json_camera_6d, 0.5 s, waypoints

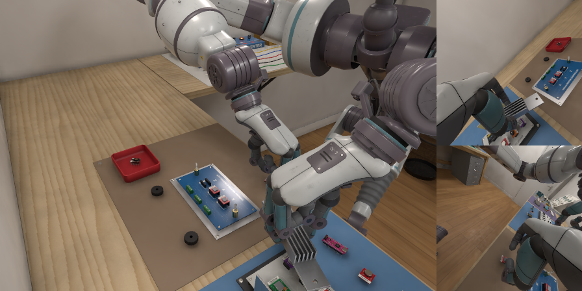R 119 69 683, -2 82 57, 68 43 -60, 11, tips 24 36 133, 26 80 135, 8 55 93. L 114 129 458, -1 83 56, 97 -13 21, 15, tips 21 -33 153, 23 -81 155, 9 -56 79. Camera 1322, 2 -82 -57
{"right": {"position": [0.119, 0.069, 0.683], "rotation": [0.737, -0.372, 0.565, 0.676, 0.426, -0.601], "gripper": 0.011, "thumb": [0.024, 0.036, 0.133], "index": [0.026, 0.080, 0.135], "middle": [0.008, 0.055, 0.093]}, "left": {"position": [0.114, 0.129, 0.458], "rotation": [-0.243, -0.548, 0.800, 0.970, -0.126, 0.209], "gripper": 0.015, "thumb": [0.021, -0.033, 0.153], "index": [0.023, -0.081, 0.155], "middle": [0.009, -0.056, 0.079]}}

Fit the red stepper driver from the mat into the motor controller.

{"right": {"position": [0.118, 0.086, 0.700], "rotation": [0.743, -0.367, 0.560, 0.669, 0.431, -0.605], "gripper": 0.012, "thumb": [0.024, 0.036, 0.133], "index": [0.026, 0.081, 0.136], "middle": [0.009, 0.054, 0.093]}, "left": {"position": [0.113, 0.129, 0.458], "rotation": [-0.246, -0.548, 0.799, 0.969, -0.129, 0.210], "gripper": 0.000, "thumb": [0.024, -0.060, 0.144], "index": [0.028, -0.055, 0.146], "middle": [0.009, -0.055, 0.079]}}
